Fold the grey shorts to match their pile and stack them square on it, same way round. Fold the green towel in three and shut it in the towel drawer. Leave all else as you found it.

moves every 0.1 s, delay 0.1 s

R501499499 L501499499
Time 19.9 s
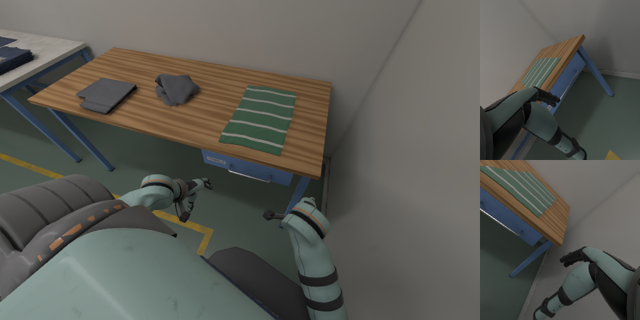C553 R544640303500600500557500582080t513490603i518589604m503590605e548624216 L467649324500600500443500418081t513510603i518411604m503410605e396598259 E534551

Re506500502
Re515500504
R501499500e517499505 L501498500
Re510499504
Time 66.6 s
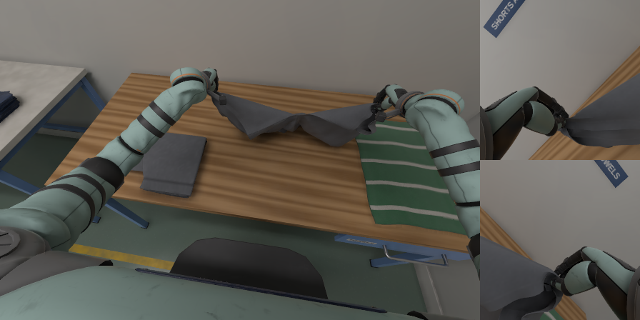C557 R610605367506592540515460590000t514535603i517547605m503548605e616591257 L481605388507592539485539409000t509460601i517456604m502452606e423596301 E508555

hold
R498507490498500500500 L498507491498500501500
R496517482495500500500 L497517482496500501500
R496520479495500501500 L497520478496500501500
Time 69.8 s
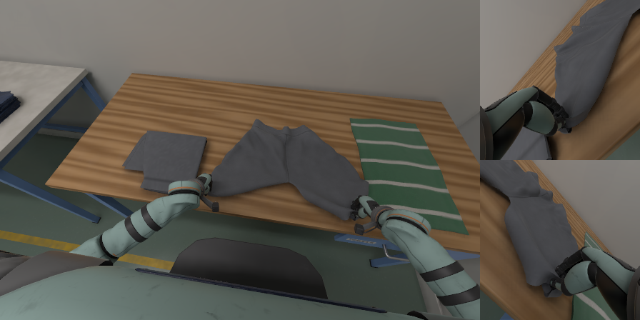C557 R597659300500600501517500599000t514535603i517547605m503547605e612602207 L473659321500600500484500401000t509460601i517455604m502452606e409616254 E508555

hold
R500499500 L500499500
hold
L499499500
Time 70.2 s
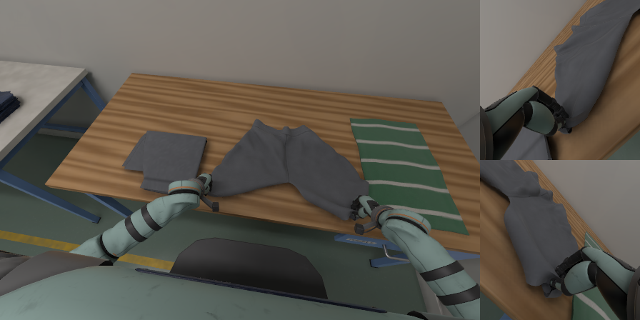C557 R597659300500600500517500599000t514535603i517547605m503547605e612602207 L474659321500600500484500401000t509460601i517455604m502452606e409616254 E508555

L499499500
hold
R499499500t503527485i499479490 Lt508478488
R499500500t502520490i499484493m501493497 L500500500t506485493i499513494m502509495
R499502500t500506498i500494498m500498499 L500502500t505499500i500503498m502503498
R499502499t499493501i501504500m500505501 L499502500t504513503i501493500m501497499
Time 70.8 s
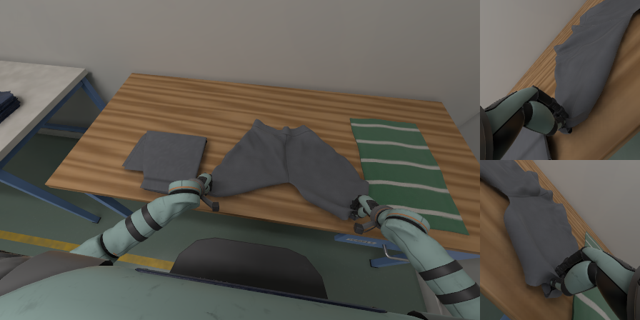C557 R597659301500600500517500599000t514535603i517547605m503547605e612602207 L474659321500600500484500401000t508460601i516455605m502451606e409616254 E508555

R499501499t500494501i502503500m500503501 L499502499t506511504i503496501m500500499e498499502
R499501500t499488501i502508500m500508501 Lt506517503i502490501m500494499
Rt500494501i501503500m500502500 L500500500t502508501i501496501m500497500
R499500500t500493500i500506500m500506500 L500501500t500509500i500492500m500492500
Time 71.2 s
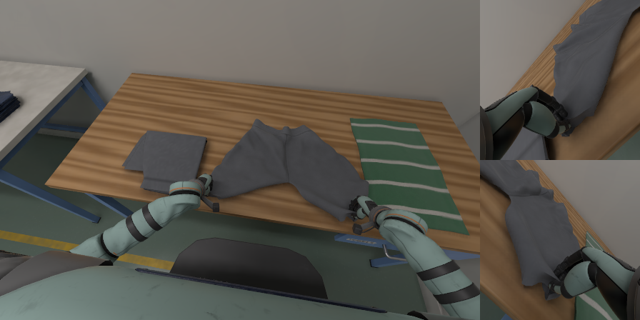C557 R597660301500600500517500599008t513530604i517550605m504550606e611603207 L473660321500600500484500401007t512470604i518450605m503450605e409616255 E508555

Rt500499500i500501500m500501500 Lt499501500i499499500m500498501
Rt500494500i500506500m500506500 Lt499505500i499494500m500494501
R499499499t500493500i500508500m500508500 L500499499t499506500i500493500m500493500
hold
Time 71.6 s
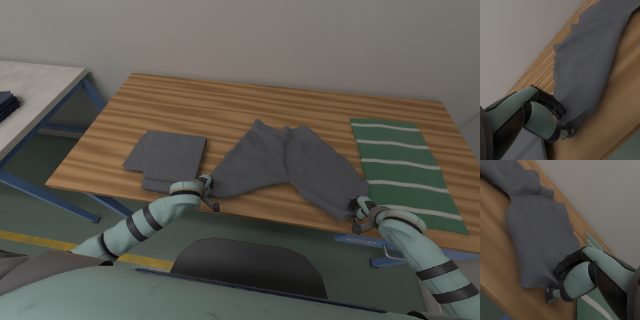C557 R597661301500600500517500599020t513523605i518555605m504555606e611603207 L474661321500600500484500401022t513478605i518444605m503444605e409616255 E508555

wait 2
Rt500499500
hold
Rt500498500i500501500m500501500 Lt500502500i500498500m500498500
R500499500t500496500i500503500m500503500 Lt500504500i500497500m500497500
L500499500m500497500
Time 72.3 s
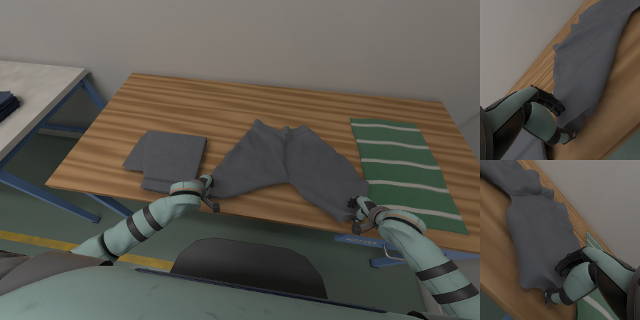C557 R596661301500600500517500599034t513516605i518563605m503563606e611603207 L474661321500600500484500401034t512484605i518437605m503437605e409616255 E508555

hold
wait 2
Rt500498500i500502500m500502500 Lt501502500i500498500m500498500
Rt500496500i500504500m500504500 Lt501504500i500496500m500496500
L500499499
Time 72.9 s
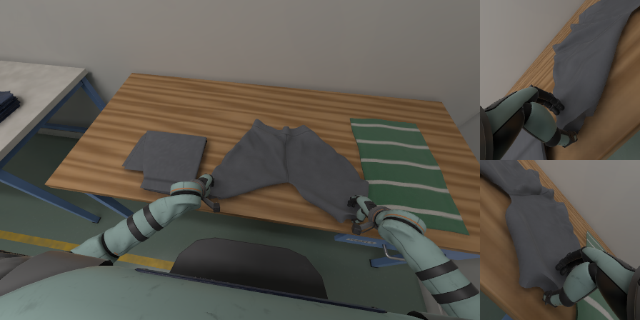C557 R597661301500600500517500599042t512512605i518567605m503567606e611603207 L474661321500600500484500401043t513488605i518433605m503433605e409616255 E508555

Lt500502500m500498500
hold
hold
R499497500t500499500i500501500m500502500 L500498500t500501500i500499500m500499500
R499492499 L500492500
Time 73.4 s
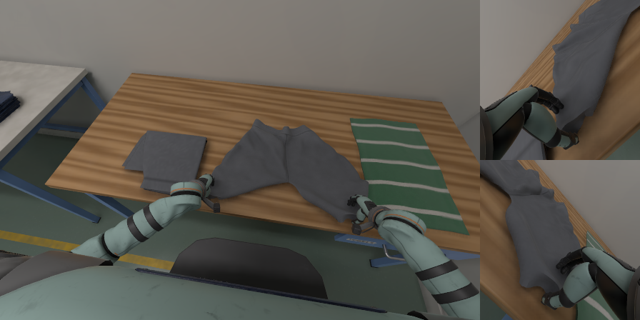C557 R597661301500600500517500599048t512509605i518570605m503569606e611603207 L474661321500600500484500401048t513491605i518430605m503430605e409616255 E508555

R500486498t500498500i500502500m500502500 L500486500t500502500i500498500m500498500
R500481498m500502500 L501481500
R499478500t500498500i500502500 L502477502t500502500i500498500m500498500
R498478505 L505479505t500502500
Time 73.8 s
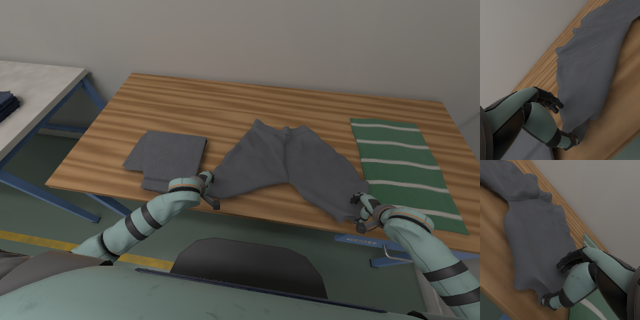C557 R597656300500600500517500599051t512507605i518571605m503571606e613601206 L474656321500600500484500401051t513492605i518429605m503429605e410616255 E508555

R496481511t500498500i500502500m500502500 L507482510t500502500i500498500m500498500
R494483520 L511483517e513502520
R492483528t500498500i500502500 L514484523t500502500i500498500m500498500e517501526
R490484536 L517484529e522500529
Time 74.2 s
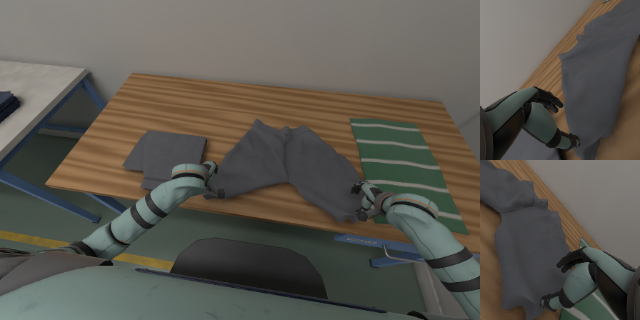C557 R595647307500600500517500599055t512506605i518573605m503573606e614601212 L479647327500600500484500401055t513494605i518427605m503427605e414617261 E508555

R489486538 L518486530e523498529
R492491523 L512491519
R496496506
hold
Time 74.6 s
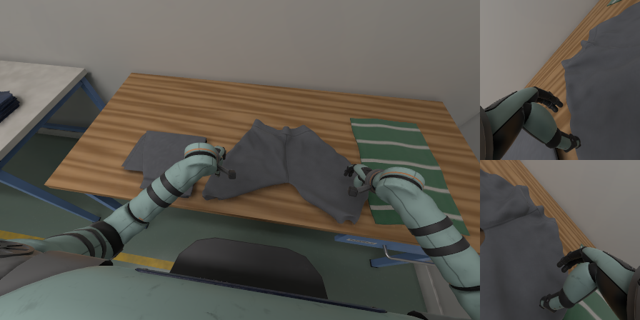C557 R591643319500600500517500599057t512505605i518574605m503574606e613604225 L485643337499600499484499401057t513495605i518426605m503426605e423617270 E508555

hold
hold
hold
R500499501
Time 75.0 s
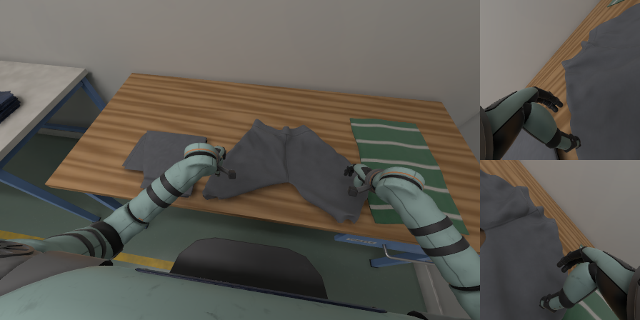C557 R591643319500600500517500599057t512505605i518574605m503574606e613604227 L485642337500600500484500401057t513495605i518426605m503426605e423617271 E508555

L499500500
hold
hold
hold
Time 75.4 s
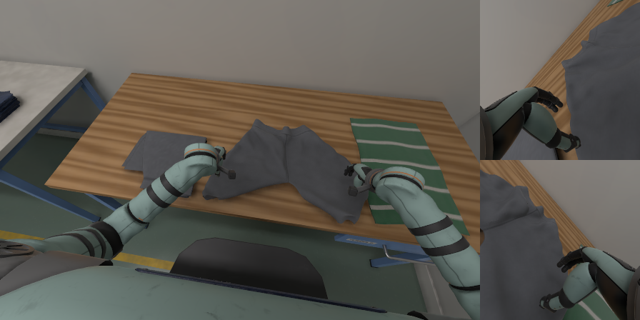C557 R591643319500600500517500599057t512505605i518574605m503574606e613604226 L485643337500600500484500401057t513495605i518426605m503426605e423617271 E508555

hold
R493499515 L509499513
R487500531 L518499526
R486500537 L521499531
